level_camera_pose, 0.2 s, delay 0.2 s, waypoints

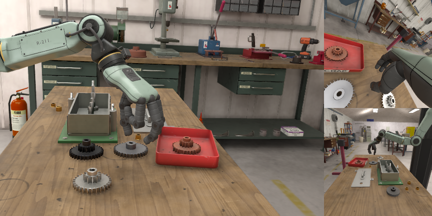R -40 269 749, 1 100 1, 82 -1 -57, 48, tips 20 23 148, 30 89 150, 8 90 150, -13 48 79. Base. Camera 364, 1 26 96, 100 -6 0
R490567437501600501582499443048t500500500i500500500m500500500r500500500 B500500500

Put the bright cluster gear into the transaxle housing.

R472569420500600501578500437048i500501500r500501499
